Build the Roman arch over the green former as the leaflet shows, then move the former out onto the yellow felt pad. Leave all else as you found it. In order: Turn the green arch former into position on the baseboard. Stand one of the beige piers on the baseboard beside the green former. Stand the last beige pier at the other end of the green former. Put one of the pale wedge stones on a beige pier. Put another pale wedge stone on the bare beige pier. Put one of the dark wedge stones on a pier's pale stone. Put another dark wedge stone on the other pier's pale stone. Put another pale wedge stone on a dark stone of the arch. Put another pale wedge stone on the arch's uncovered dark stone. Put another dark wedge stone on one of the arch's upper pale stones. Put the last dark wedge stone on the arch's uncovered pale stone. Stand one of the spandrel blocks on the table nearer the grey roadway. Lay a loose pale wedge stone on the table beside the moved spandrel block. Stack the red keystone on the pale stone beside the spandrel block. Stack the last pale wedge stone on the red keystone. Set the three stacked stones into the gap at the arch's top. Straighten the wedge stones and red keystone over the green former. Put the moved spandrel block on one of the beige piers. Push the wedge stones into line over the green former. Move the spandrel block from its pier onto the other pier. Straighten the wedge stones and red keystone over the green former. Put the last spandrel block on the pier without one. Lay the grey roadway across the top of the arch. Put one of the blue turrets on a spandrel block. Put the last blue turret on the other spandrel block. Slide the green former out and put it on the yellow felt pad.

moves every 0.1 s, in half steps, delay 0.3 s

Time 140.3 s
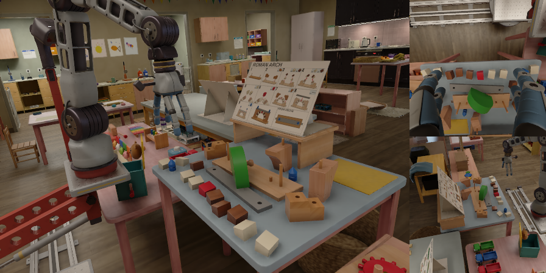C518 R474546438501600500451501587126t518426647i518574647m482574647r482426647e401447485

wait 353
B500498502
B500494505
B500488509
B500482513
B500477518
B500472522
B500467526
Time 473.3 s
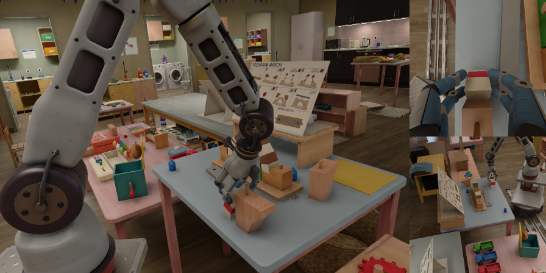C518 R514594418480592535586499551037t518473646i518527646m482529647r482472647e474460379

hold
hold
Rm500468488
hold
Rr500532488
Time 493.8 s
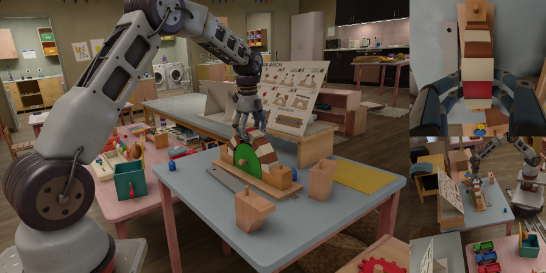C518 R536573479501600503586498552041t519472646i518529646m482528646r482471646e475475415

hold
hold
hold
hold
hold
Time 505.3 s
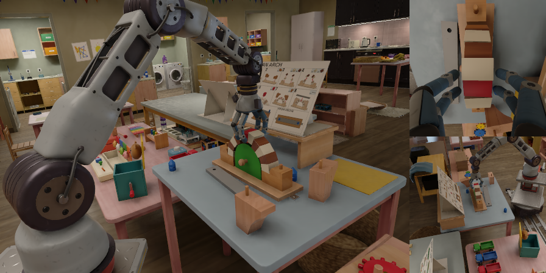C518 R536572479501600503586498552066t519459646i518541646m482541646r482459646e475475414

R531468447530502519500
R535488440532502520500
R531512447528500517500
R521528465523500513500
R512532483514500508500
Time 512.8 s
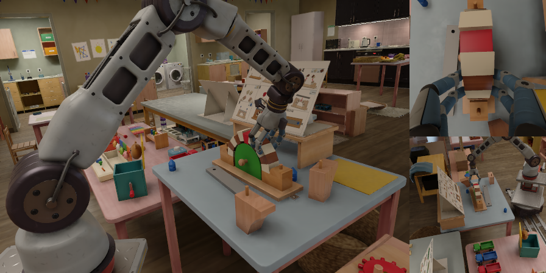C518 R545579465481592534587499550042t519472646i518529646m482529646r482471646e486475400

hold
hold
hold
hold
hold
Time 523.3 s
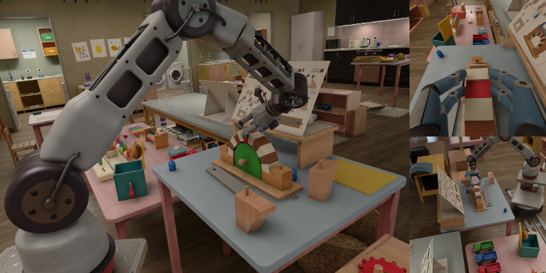C518 R536568480461561569587498550038t518473646i518527647m482529647r482471647e491479399

Rm500480495r500520495
hold
Rr500520494
Rm500479494r500521494
hold
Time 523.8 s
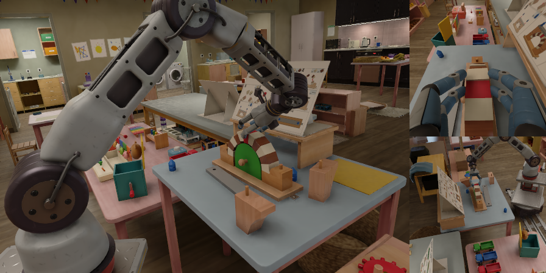C518 R536568480461561569587498550038t518473646i518527647m482529647r482471647e491479399

hold
Rr500522494
Rm500478493
Rr500522493
hold
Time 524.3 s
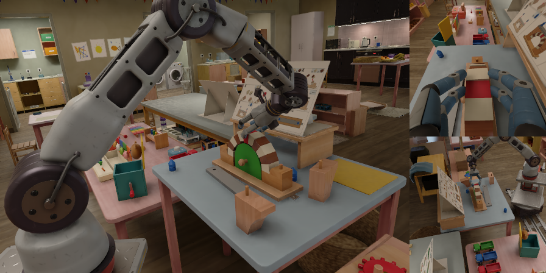C518 R536568480461561569587498550038t518473646i518527647m482529647r482471647e491479399

Rm500477493r500523493
hold
hold
Rm500476493r500524493
hold
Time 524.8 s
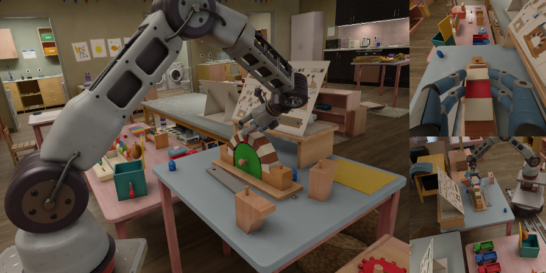C518 R536568480461561569586498550038t518473646i518527647m482529647r482471647e491479399

Rr500524492
hold
Rt500498500i500503500m500478493r500522493
Rt500494500i500506500m500481494r500519494
Rt500491500i500509500m500486495r500514495
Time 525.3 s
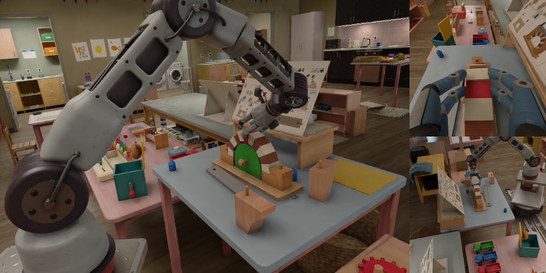C518 R536568480461561569587498550038t518473646i518527647m482529647r482471647e491479399

Rt500489500i500511500m500491496r500509496
Rt500489500i500512500m500496497r500504497
Rt500489500i500512500m500503499r500497499
Rt500489500i500512500m500509500r500491500
R501498498m500513501r500487501
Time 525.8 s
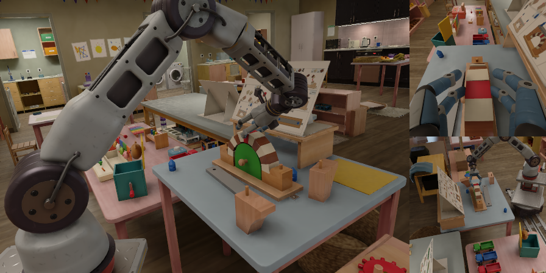C518 R536568480461561569587498550063t518460646i518539647m482530645r482470645e491479399

R501496498m500515501r500485501
R504484495498500499500m500513501r500487501
R503472497496502499500
R489460524492502498500
R471464554490502497500m500502500r500498500
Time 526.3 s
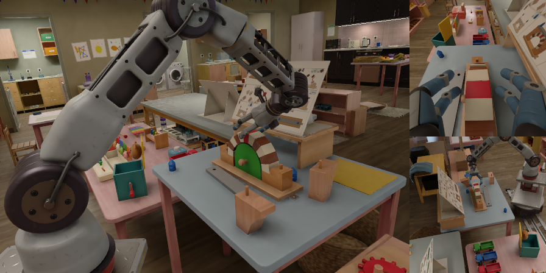C518 R536567480461562569586499550085t518449646i518550647m482546646r482454646e491478398

R466482565489502497500
R474504553490504497500
R484520533494502498500
R492522512
R499518502498500499500
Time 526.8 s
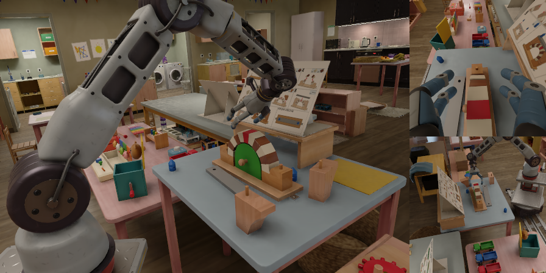C518 R531561490464568564588500548085t518449646i518550647m482550647r482450647e484475403

R500508500
hold
R500502500
hold
R500500500
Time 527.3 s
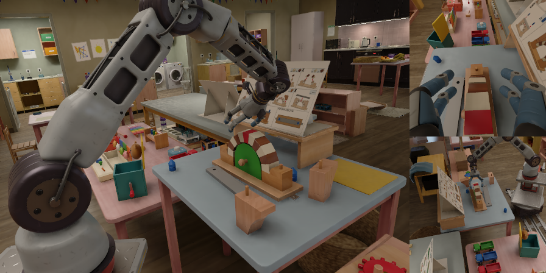C518 R530565492465569563588501548085t518449646i518550647m482550647r482450647e484476405

hold
hold
hold
hold
hold
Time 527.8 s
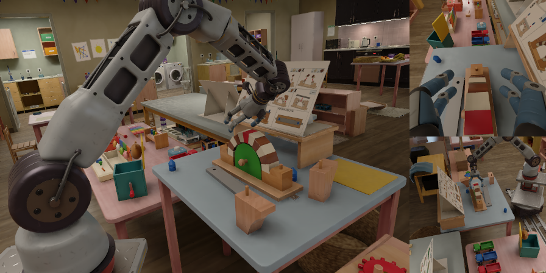C518 R530565492465569563588501548085t518449646i518550647m482550647r482450647e484476405

hold
hold
hold
hold
hold
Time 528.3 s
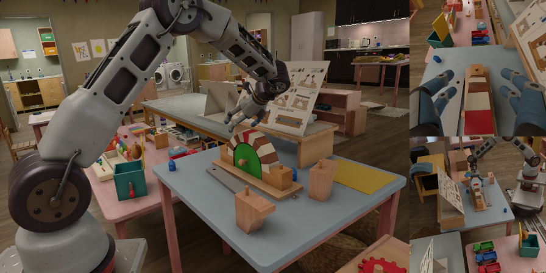C518 R530565492465569563588501548085t518449646i518550647m482550647r482450647e484476405

hold
hold
hold
R500514500502500501500t500504500i500497500m500497500r500503500
R501528498504500499500t500508500i500494500m500493500r500507500
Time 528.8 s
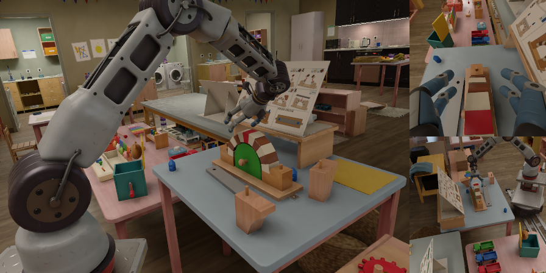C518 R530565492465569563588501548085t518449646i518550647m482550647r482450647e484476405

R501536498t500510500i500490500m500490500r500510500
R501534498504500501500t500509500i500489500m500489500r500511500
R500532500t500506500i500489500m500489500r500511500
R501524498t500506500i500489500m500488500r500512500
R500514500t500507500i500489500m500489500r500511500
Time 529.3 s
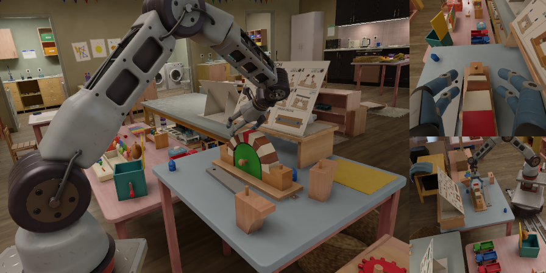C518 R530571492465567565588500548066t518459646i518541647m482541647r482459647e487478406

R500510500t500509500i500495500m500495500r500505500
Rt500505500i500495500m500496500r500499500
Rt500505500m500501500r500499500
Rt500504499i500491498m500491498r500510498
Rt500512496i500481494m500480494r500522494
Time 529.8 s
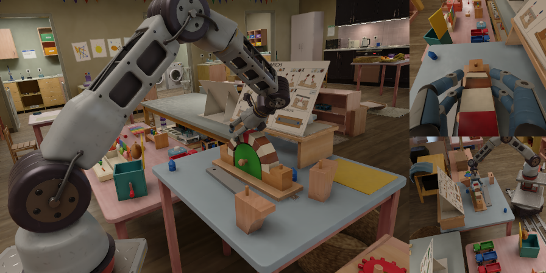C518 R530575492465567565588500548043t518470646i518529647m482530647r482469647e488480406

Rt500516494i500475490m500471490r500529490
Rt500510497i500485495m500476493r500524493
R498498499t500491504i500516505m500498501r500502501
R498498501r500503501
R498498501m500497500
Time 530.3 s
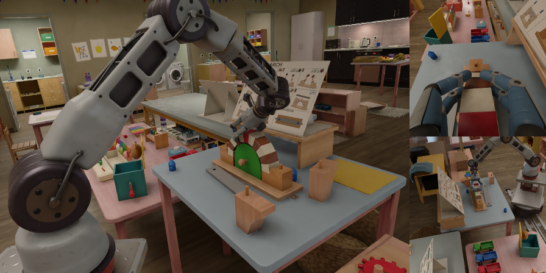C518 R530575492465567565588500548004t518486642i518506639m482529646r482471646e488480406

R499498502r500505500
Rm500495499r500505499
R499500502m500494499r500506499
Rm500493499
hold
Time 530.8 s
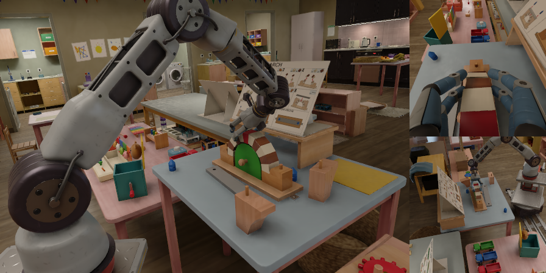C518 R530574492465567565588500548038t518473647i518527646m482530647r482470648e488480406

Rm500492499r500507498
Rm500492498
Rm500491498r500508498
hold
Rm500490498r500509498
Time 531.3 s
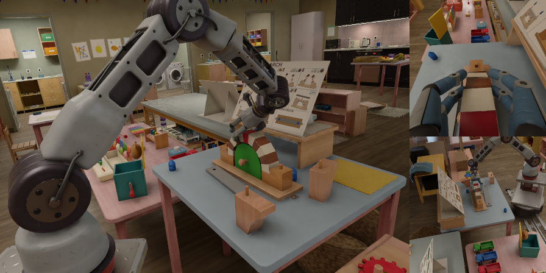C518 R530574492465567565588500548038t518473647i518527646m482530647r482470647e488480406

hold
Rm500489498r500510498
hold
Rm500488497r500510497
Rr500511497
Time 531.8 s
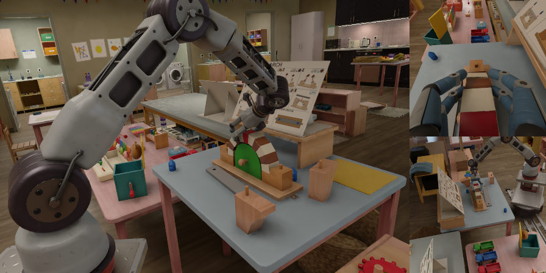C518 R530574492465567565588500548038t518473647i518527646m482530647r482471647e488480406

hold
Rm500487497r500512497
hold
Rr500513497
Rm500486497
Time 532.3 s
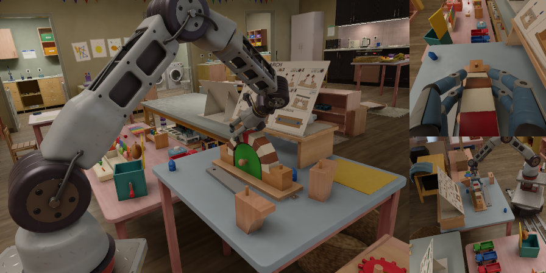C518 R530574492465567565588500548038t518473647i518527646m482529647r482470647e488480406

hold
Rm500485496r500514497
hold
Rr500515497
Rm500484496
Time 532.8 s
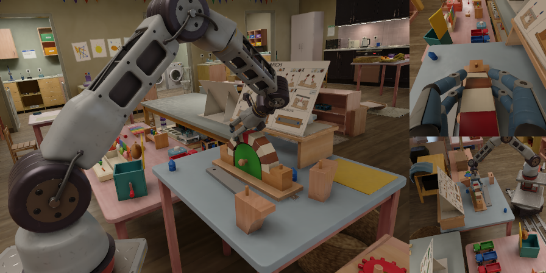C518 R530574492465567565588500548038t518473647i518527646m482529647r482471647e488480406

hold
Rr500516496
hold
Rm500483496r500517496
hold
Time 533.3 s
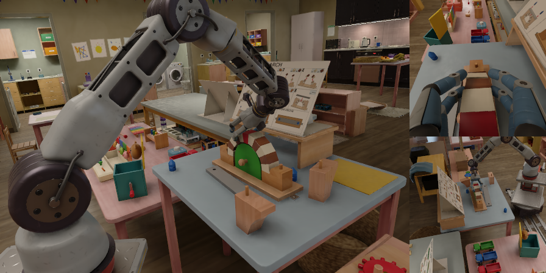C518 R530574492464567565588500548038t518473647i518527646m482529647r482471647e488480406

Rr500518496
Rm500482495r500518495
hold
Rm500481495r500519495
hold
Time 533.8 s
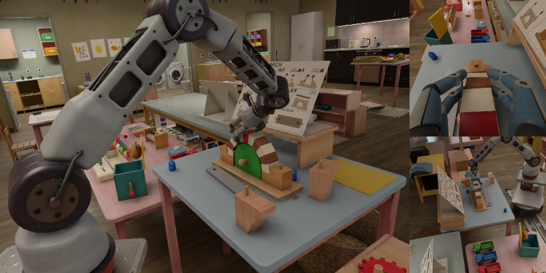C518 R530574492464567565588500548038t518473647i518527646m482529647r482471647e488480406

hold
Rm500480495
Rm500480494r500520494
hold
hold
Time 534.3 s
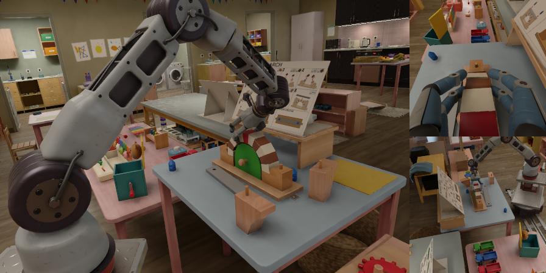C518 R530574492464567565588500548038t518473647i518527646m482529647r482471647e488480406

Rm500479494r500521494
hold
hold
Rm500478494r500522494
hold
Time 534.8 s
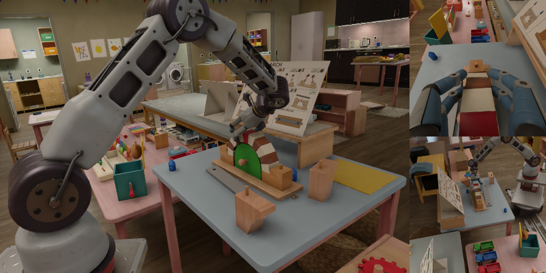C518 R530574492464567565588500548038t518473647i518527646m482529647r482471647e488480406

Rm500478493r500522493
Rm500477493r500523493
hold
hold
Rr500524493
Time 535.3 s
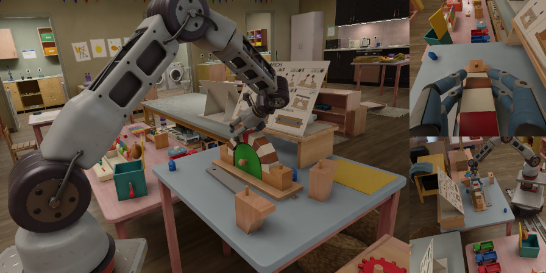C518 R529574492464567565588500548038t518473647i518527646m482529647r482471647e488480406

Rm500476493
hold
Rm500476492r500524492
Rm500475492r500525492
hold
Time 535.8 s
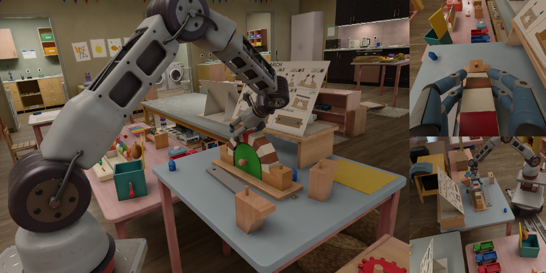C518 R529574492464567565588500548038t518473647i518527646m482529647r482471647e488480406

hold
hold
Rm500474492r500526492
hold
Rm500474491
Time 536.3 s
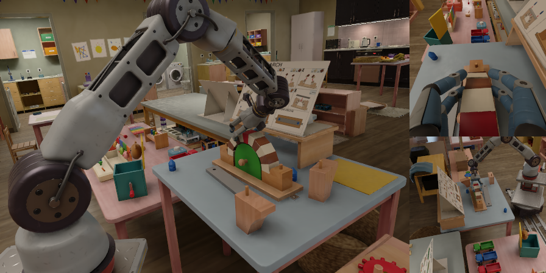C518 R529574492464567565588500548038t518473647i518527646m482529647r482471647e488480406

Rm500473491r500527491
hold
hold
hold
Rm500472491r500528491
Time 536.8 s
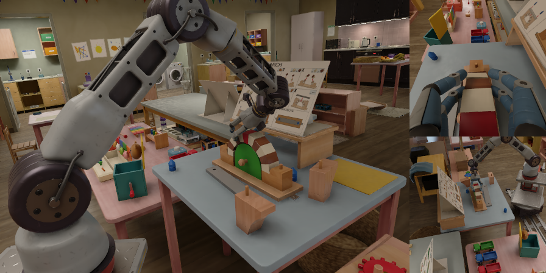C518 R529574492464567565588500548038t518473647i518527646m482529647r482471647e488480406

hold
Rm500472490r500528490
hold
Rr500529490
Rm500471490
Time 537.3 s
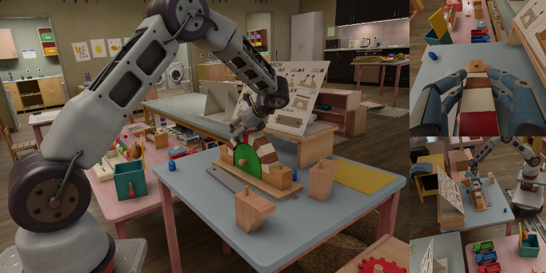C518 R529574492464567565588500548038t518473647i518527646m482529647r482471647e488480406

hold
hold
Rr500530490
Rm500470489r500530489
hold
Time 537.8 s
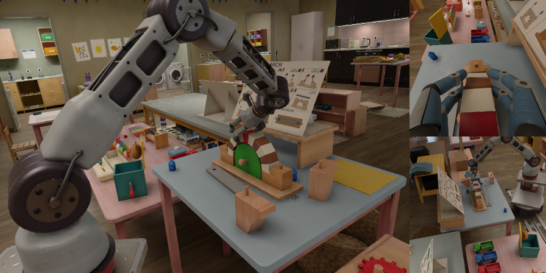C518 R529574492464567565588500548038t518473647i518527646m482529647r482471647e488480406

hold
Rr500531489
Rm500469489
hold
hold
